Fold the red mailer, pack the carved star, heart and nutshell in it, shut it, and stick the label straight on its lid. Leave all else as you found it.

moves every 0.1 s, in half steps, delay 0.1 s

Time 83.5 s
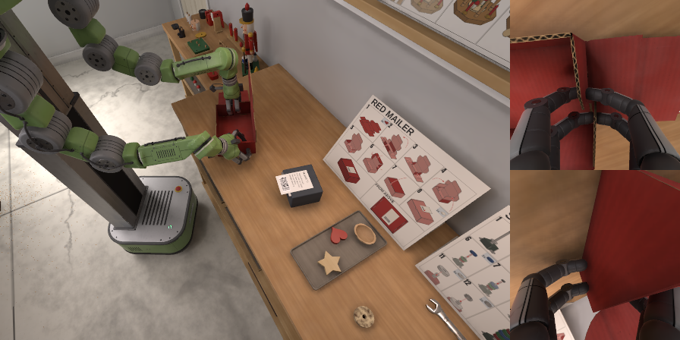C557 R480713422548571551467461586030t519483631i518529632m482522631r482483631e372672386 L469714479505600499503500600000t520493631i518480639m482493631r482508630e389660482

Rt500511493i500477489m500480490r500519489
Rt500515490i500473485m500476485r500525483
Ri500477487
Rt500513492
R496496500503498501500m500479487r500524484
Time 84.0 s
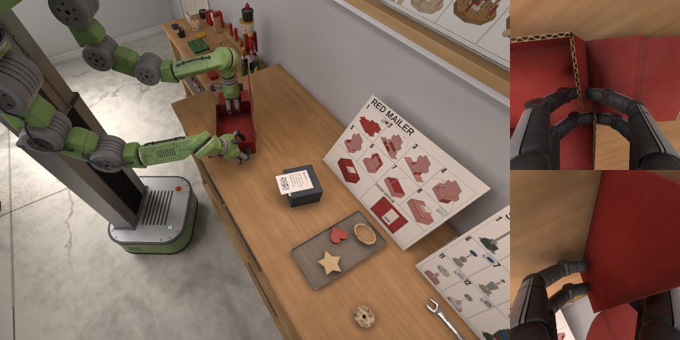C557 R480713422549571551467461586023t519485629i518524630m482518630r482485630e372672386 L469714479506600499504501600000t520493631i518480639m482493631r482508630e388661482

R493494499
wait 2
R497496499
hold
R496496500t500510494i500482491m500483490r500519489
R495494503499498505500t500503498i500493498m500494497r500507497
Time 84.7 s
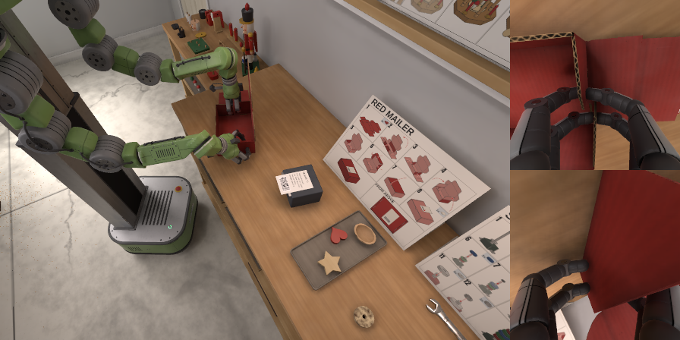C557 R479713422549571551467461586023t519485629i518524630m482518630r482485630e372672386 L469714479506600499504501600000t520493631i518480639m482493631r482508630e388661482

R491494505491500512500t500499500i500500501m500500501r500500501
R489496504485504518500t500499500i500501500m500501500r500499500
R488500502481506523500t500498500i500502499m500502500r500499500 L499500498
R488502502479506524500t500497500i500502499m500503500r500499499
R487504501479506524500t500493500i500504499m500505500r500495499
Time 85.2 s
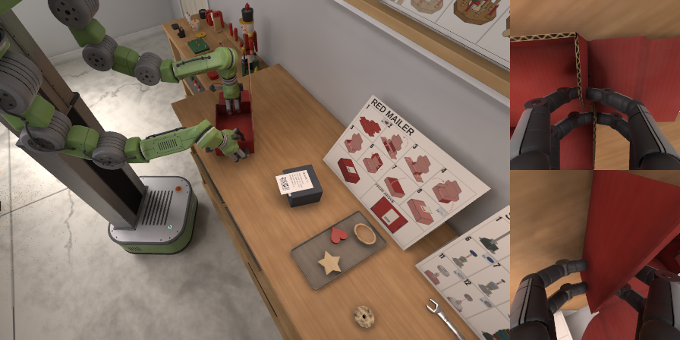C557 R477713422541582541474467591027t519483630i518527631m482519630r482482631e375669388 L469714479506600499504501600000t520493631i518480639m482493631r482508630e389661482

R487504501477506525500i500504499m500505500r500493499
R488502500477506525500t500495501
R488502500477506525500i500502500r500497500
R488504500477508525500
R488504500477508525500i500499500
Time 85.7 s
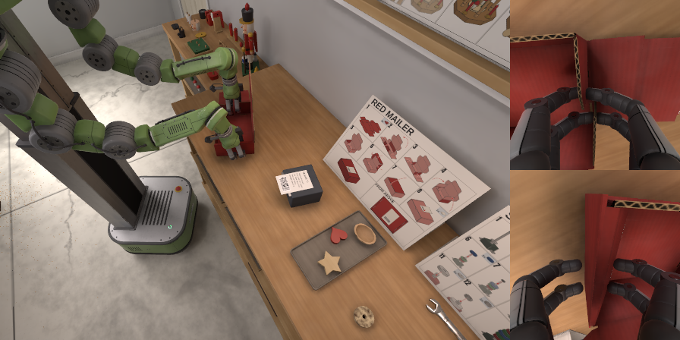C557 R474714422523595521486482597040t519476630i518532630m482525630r482475630e385662393 L469714479506600499504501600000t520493631i518480639m482493631r482507630e389661482

R488504500479506524500i500497500
R489508501480506521500i500496500
R491514500482506517500i500495500m500499500
R493524499488502511500i500495500
R496528500
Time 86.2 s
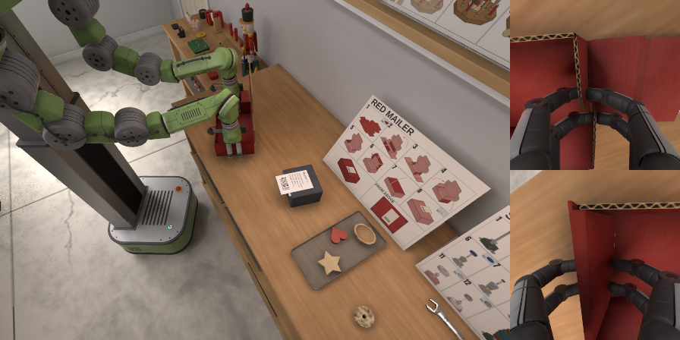C557 R471716422505600502494498600038t519475630i518529630m482526630r482475630e395655399 L469714479506600499504501600000t520493631i518480639m482493631r482507630e389661482

R497520499500500500500
Rm500499501
hold
hold
Rt500502500i500500501r500502500
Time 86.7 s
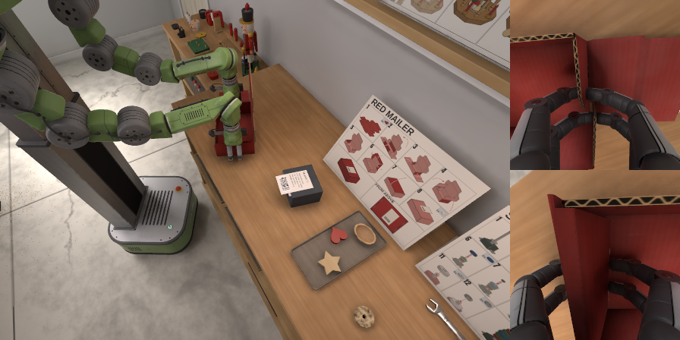C557 R471721422501600499495501600034t519475630i518525630m482525631r482475630e396655400 L469714479506600499504501600000t520493631i518480639m482493631r482507630e388661482

Rt500504500r500505500
hold
Rt500503500r500505500
Rt500502500m500500499r500505500
Rt500502500
R499500498t500500499i500495498m500495498r500504499
Rt500506496i500485493m500484494r500513493
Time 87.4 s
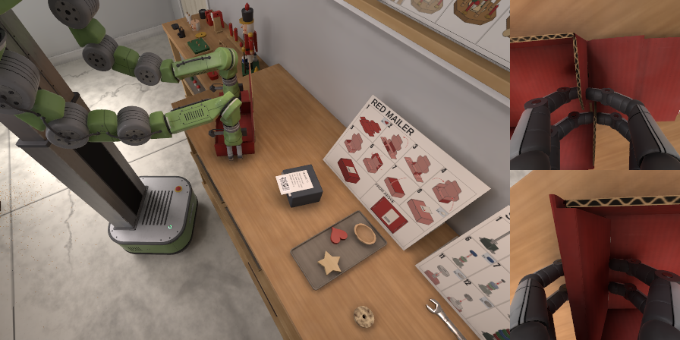C557 R471721422502600499495501600030t519480631i518526631m482526631r482481631e396655400 L469714479506600499504501600000t520493631i518480639m482493631r482507630e389661482

Rt500512493i500477488m500476488r500521487
Rt500513492i500476486m500476486r500523485
Rt500511494i500481490m500480489r500522487
Rt500509497i500489496m500488495r500518491
R498494501i500489497m500488496
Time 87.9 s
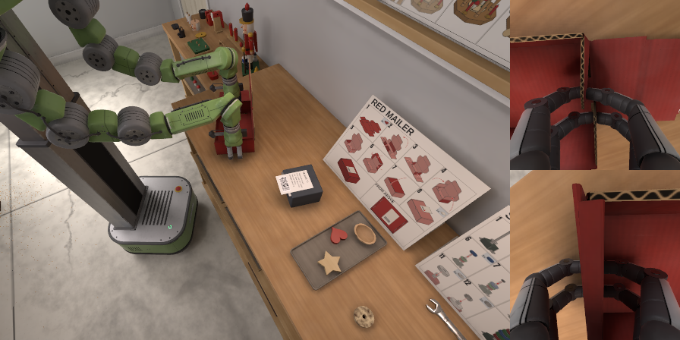C557 R471721421501600498495502600005t519489625i518510624m482510624r482489626e396655399 L469714480506600499503500600000t520493631i518480639m482493631r482508630e388661482

Rm500488495r500519490
R498496501t499508495i500488494m500487493r500519488
hold
R500496500r500519487
R500494500
hold
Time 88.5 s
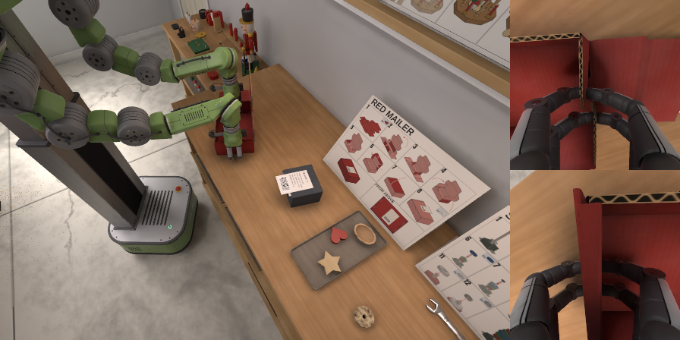C557 R471721421501600498495502600004t518490627i518510627m482510627r482490628e396655399 L469714479506600499503500600000t520493631i518480639m482493631r482508630e388661482

R498494501
hold
R500494500
R499494498
hold
Rr500519486
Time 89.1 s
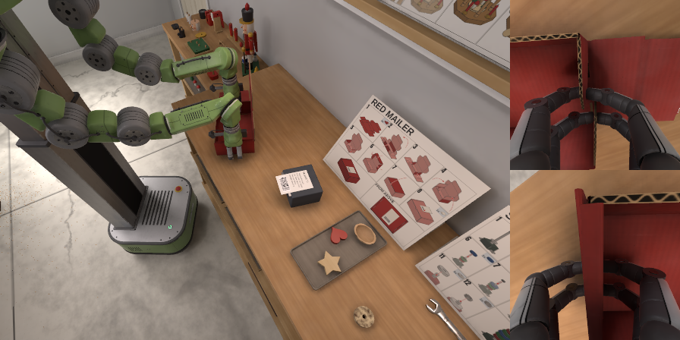C557 R471721420501600498495502600004t518490627i518510627m482510627r482490628e396655399 L469714479506600499503501600000t520493631i518480639m482493631r482508630e388661482

Ri500488494
hold
Rt500506496i500491495m500490494r500515490
Rt500502498i500497498m500496498r500506497
Rt500499500i500500501m500500501r500500501
R500488500t500499500i500501500m500501500r500499500
R500478500502500499500t500499500i500501500m500501500r500499500
R503478501508498491500
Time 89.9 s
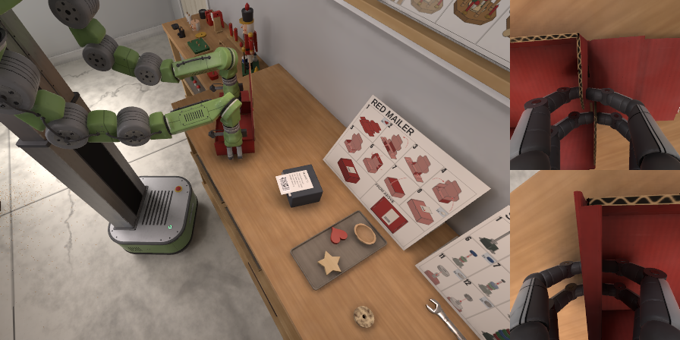C557 R471720420502600499495501600007t518488628i518511628m482512628r482489629e396655399 L469714479506600499503501600000t520493631i518480639m482493631r482508630e388661482

R506482499518494483500m500500499
R508488498522492478500r500501498
R509490500525492474500
R506492499524492473500t500501499
R509492500525492472500r500502499
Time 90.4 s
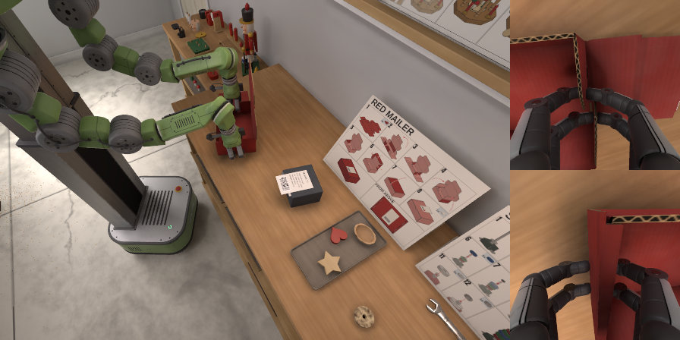C557 R473716421514598512490489599009t518487628i518512628m482512627r482487629e388660394 L469714479506600499503501600000t520493631i518480639m482494631r482508630e388661482

R510494501526492473500i500500499r500502499
R509494500525492474500t500502499
R509494500525492474500
R507494501526492473500t500502498i500499499r500502499
R507494501525494474500r500502499
